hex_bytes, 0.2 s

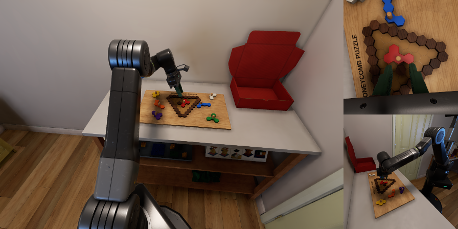R 53 555 737, 37 93 -8, -21 -1 -98, 28. Camera 656, 0 71 71, 100 0 0

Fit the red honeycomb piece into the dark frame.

7FD7E5925800800800BDF
